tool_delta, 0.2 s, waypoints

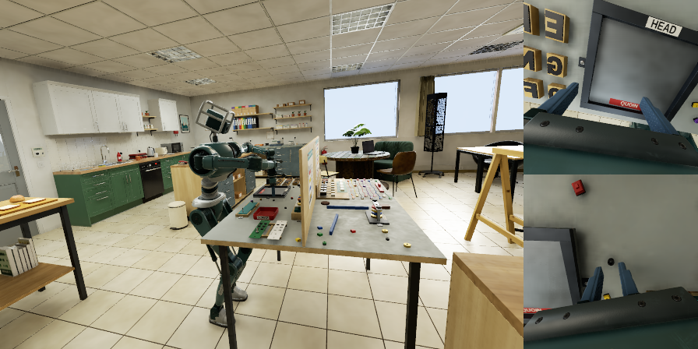R 53 443 1575, 0 100 0, -3 0 -100, 28. L 55 386 1864, 0 100 0, -27 0 -96, 110. Base. Camera 492, -1 19 98, 100 7 0

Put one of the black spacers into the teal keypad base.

R500500502500500500500 L500500500500500500500 B500500500
